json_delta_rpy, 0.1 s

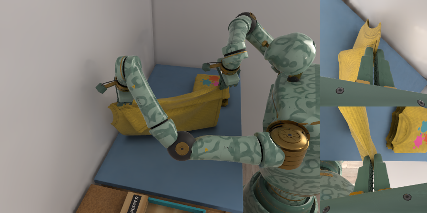R 379 -5 1065, 18 -37 -91, 59 -70 40, 4. L 701 267 1069, 42 -17 -89, 59 -69 41, 4. Base. Camera 234 827 1614, 36 -69 -63, -90 -44 -3

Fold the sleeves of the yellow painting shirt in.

{"right": {"position": {"x": 5.3, "y": -4.4, "z": 5.0}, "rotation": {"roll": -0.5, "pitch": -0.9, "yaw": 1.8}, "grip": 0.00}, "left": {"position": {"x": -1.6, "y": 4.4, "z": 5.8}, "rotation": {"roll": -0.6, "pitch": -0.5, "yaw": 1.1}, "grip": 0.00}}
